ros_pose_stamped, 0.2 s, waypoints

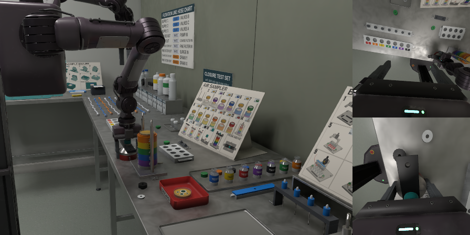R 363 29 16, 0 0 -100, 100 -8 0, 71. L 435 272 366, 0 0 -100, 0 -100 0, 110. Base. Camera 22 -1150 454, 42 88 -23, 90 -43 1
right_pose: {position: {x: 0.3631, y: 0.0290, z: 0.0155}, orientation: {x: 0.735, y: 0.678, z: -0.002, w: 0.001}}
right_gripper: {position: 0.0715}
left_pose: {position: {x: 0.4347, y: 0.2716, z: 0.3656}, orientation: {x: 1.000, y: 0.000, z: -0.001, w: 0.001}}
left_gripper: {position: 0.1100}
base: {forward: 0.0000, left: 0.0000, turn_left: 0.000}

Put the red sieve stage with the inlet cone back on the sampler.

right_pose: {position: {x: 0.3638, y: 0.0287, z: 0.0318}, orientation: {x: 0.735, y: 0.678, z: -0.002, w: 0.002}}
right_gripper: {position: 0.0616}
left_pose: {position: {x: 0.4346, y: 0.2718, z: 0.3656}, orientation: {x: 1.000, y: 0.000, z: -0.001, w: 0.001}}
base: {forward: -0.0002, left: 0.0001, turn_left: 0.000}
